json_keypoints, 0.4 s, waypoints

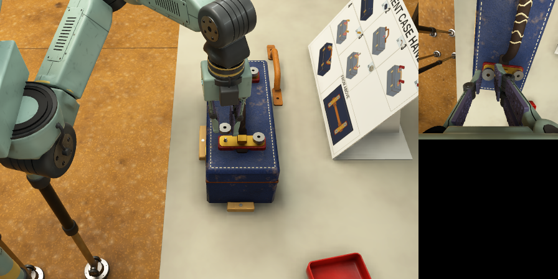R 589 25 993, 0 0 -100, 100 4 0, 23. Base. Camera 521 -524 1639, 4 62 -78, 100 -8 -1
{"arm": {"points": [588.9, 25.4, 1112.7, 568.1, 24.6, 992.6, 610.7, 26.3, 992.8]}, "base": [0.0, 0.0, 0.000]}

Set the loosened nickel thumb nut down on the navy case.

{"arm": {"points": [585.3, 38.7, 1105.9, 573.3, 52.9, 985.8, 598.1, 24.7, 985.9]}}
